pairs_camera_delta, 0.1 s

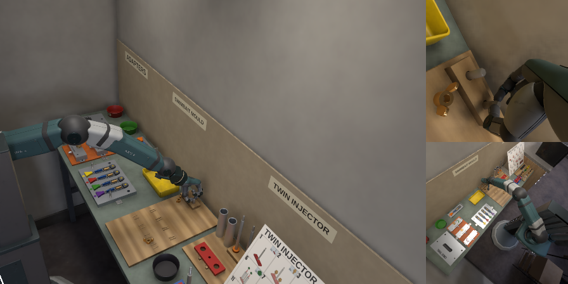R -77 249 1443, 15 94 32, 72 -32 61, 1, tips 18 34 106, 19 57 108, 7 44 67. Base. Camera 1069, 12 -82 -57

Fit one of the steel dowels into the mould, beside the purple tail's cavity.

position x=+1 y=-6 z=-4 rotation rx=-0.1 ry=+0.1 rz=+0.0 grip=-1 thumb thumb_x=+0 thumb_y=+1 thumb_z=-1 index index_x=+1 index_y=-2 index_z=-1 middle middle_x=+0 middle_y=+0 middle_z=+0 | base forward=+0 left=+0 turn_left=+0.0
